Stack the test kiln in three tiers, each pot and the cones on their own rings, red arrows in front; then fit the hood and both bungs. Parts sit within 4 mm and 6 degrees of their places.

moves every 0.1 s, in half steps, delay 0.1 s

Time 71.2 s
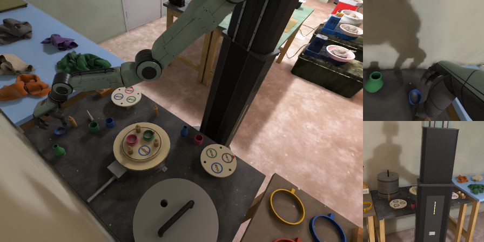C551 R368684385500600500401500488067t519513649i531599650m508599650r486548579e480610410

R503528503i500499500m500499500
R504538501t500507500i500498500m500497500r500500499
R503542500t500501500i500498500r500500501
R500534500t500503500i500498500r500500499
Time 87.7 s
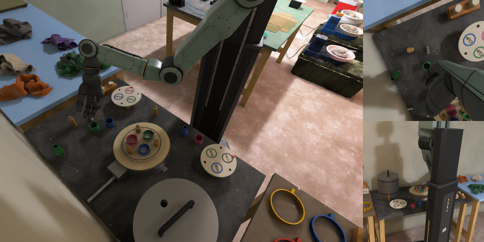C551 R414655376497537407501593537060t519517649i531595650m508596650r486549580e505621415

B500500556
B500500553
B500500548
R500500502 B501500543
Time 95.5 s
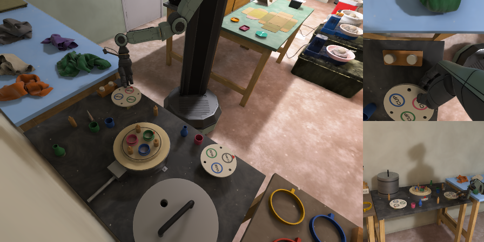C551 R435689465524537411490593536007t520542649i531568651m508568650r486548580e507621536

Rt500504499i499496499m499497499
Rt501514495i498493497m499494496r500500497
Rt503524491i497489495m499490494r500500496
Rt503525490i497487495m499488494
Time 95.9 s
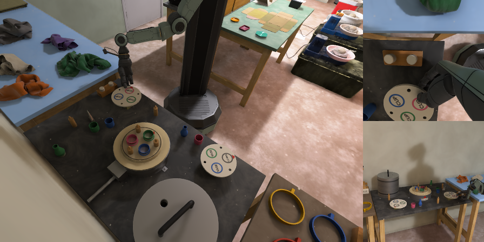C551 R435689465524537411490593536004t519543648i531566650m508566650r486548578e507621536

R500498500i497486495m499487494r500500497
Rr500500497
Rt503524491r500500497
Rr500501497
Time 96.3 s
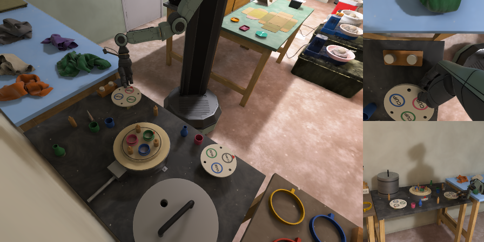C551 R435688465524537410490593536003t519544648i531565651m509566650r486548574e507621536

R500498500497500497500r500501497
R500496500491500496500
R500492502484500496500r500501497
R500486502477500494500
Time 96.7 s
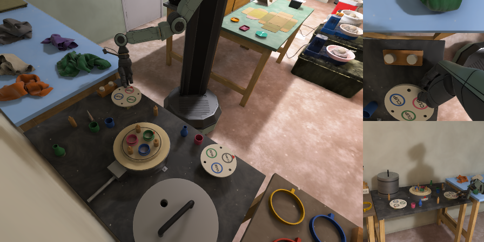C551 R435688465525532409492595531002t519544648i530565650m509566650r486550570e506621537

R500484502473500493500
R500482502471500493500t503526490i498489495r500502499
R500480502471500491500
R500478502473500492500m499491496
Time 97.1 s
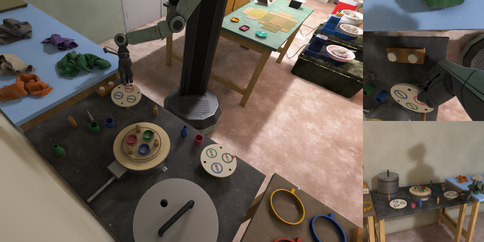C551 R435683465526511404497599511002t519543649i530563649m508564649r486551568e503620540

R500472500473500493500
R500466500475500494500
R502456499481500495500
R506444491
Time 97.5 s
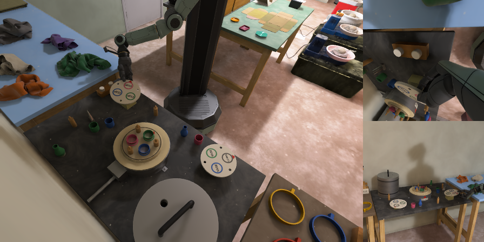C551 R435676465526492404502600492002t519542649i531562649m508563648r486552568e502619542

R510436484496502499500
R520436470498504500500i498492497m499492497
R528444451498506500500
R537460433498510500500
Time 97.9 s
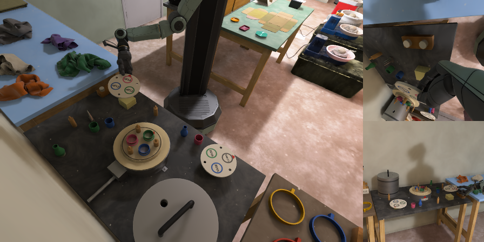C551 R438663459524491403502600491002t519542649i531562649m508563648r486552568e511624541

R544474420496512499500t504529488
R549482415496514499500
R550486413496514499500
R550488413498514500500t504528489
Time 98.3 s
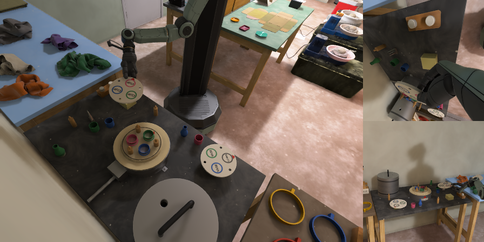C551 R447657441514490401501600491002t519542649i531563649m508564648r486552568e522629537

R548488413498514500500
R548488411498514500500
R548488411498514500500
R548488411498514500500
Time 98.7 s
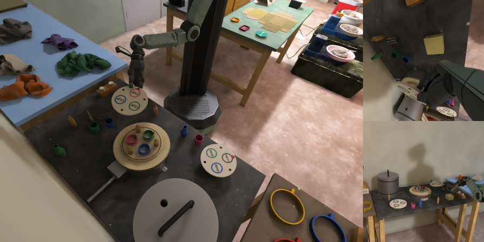C551 R458654421504490401501600490002t519542649i531563649m508564649r486552568e529630532

R548490413498514500500
R548488411498514501500
R548488411500514502500
R545488414500514500500
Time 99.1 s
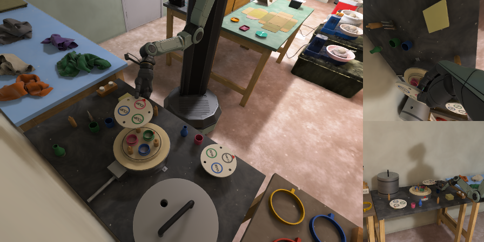C551 R468652401493490401499599490002t519542649i531563649m508564649r486552568e533629524

R544490420498514500500m499493497
R536494435498510500500t503529488
R526498451500508502500
R513508470
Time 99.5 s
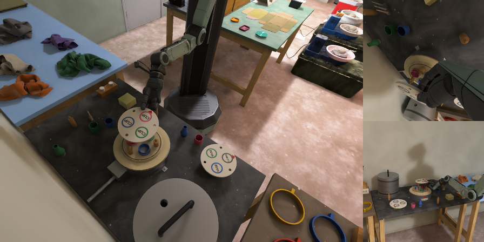C551 R477651385484490402499599490002t519542649i531563649m508564648r486552568e535626516

R508516485500502500500
R503514497
hold
hold
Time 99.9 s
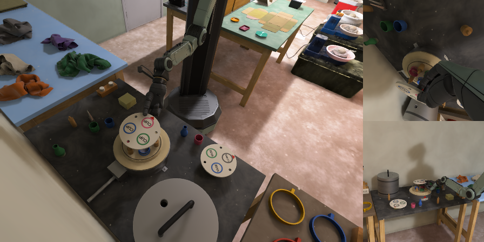C551 R478654382482490402498600490002t519543649i531563649m508564648r486552568e536626514

R500498502
R500498500498500501500
R501502502498502500500
R502512507499504496500m500494498
R504518507499504494500
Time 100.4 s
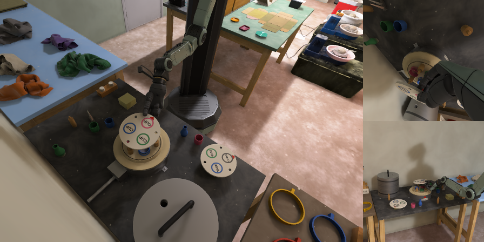C551 R478654382481490402499600491002t519543649i531563649m508564648r486552568e536626515

R503520505
R501516502
hold
hold
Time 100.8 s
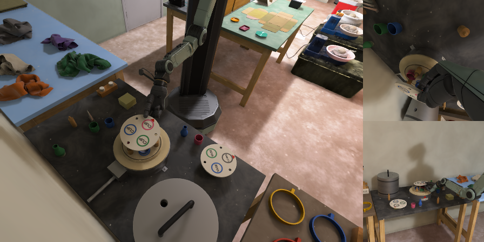C551 R478659383480491402501600491002t519543649i531563649m509564649r486552568e536626515

hold
hold
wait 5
R500496502
hold
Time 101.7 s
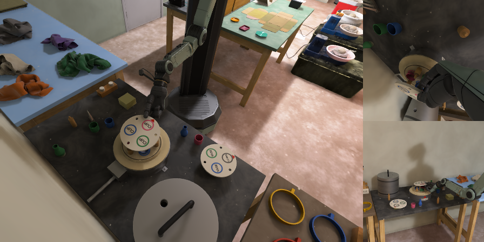C551 R478658383480491402501600491002t519543649i531563649m509565649r486552568e536626515

hold
hold
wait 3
R500502500497498497500
R500508502497496495500t504529488m499493498
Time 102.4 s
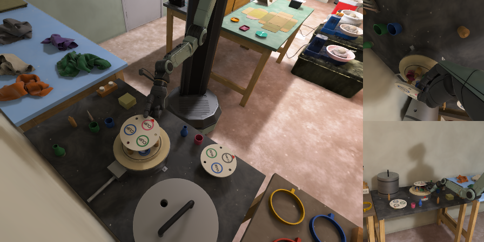C551 R478659383480491402502600490002t519543649i531563650m509565649r486552568e536626515

R500512502497496497500
R500516500
R500516500
R500514502
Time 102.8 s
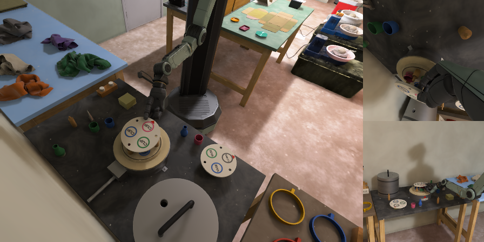C551 R478662383482490402504599490002t520543649i531564650m509565650r486552568e535626515

R501510502504500501500
R501506502508500500500
R500504500515500497500
R500504500523500499500
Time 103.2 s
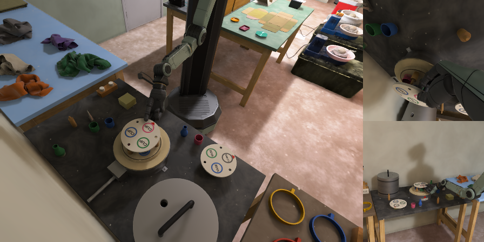C551 R478665384482498402504600497002t520544648i531564650m509566650r486552568e535625514

R500504502525500500500
R501506502525500498500
R502504500525500498500
R500506500525500498500m499490495
